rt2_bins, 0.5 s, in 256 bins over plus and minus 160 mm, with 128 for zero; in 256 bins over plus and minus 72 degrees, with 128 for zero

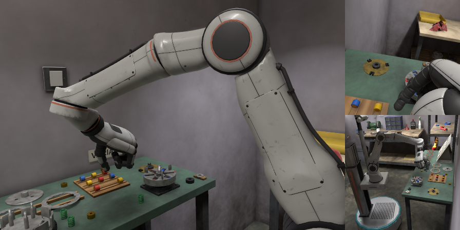R 648 -113 98, 37 -19 -91, -46 -89 -1, 8, tips 30 46 177, 30 88 178, 9 62 105, -14 56 94, -30 54 88. Camera 66 444 370, 53 -84 -14, -85 -53 -3

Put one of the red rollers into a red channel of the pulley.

0 155 149 99 128 128 145 241 128 128 128 128 128 128 128 128 128 128 128 128 128 128 128
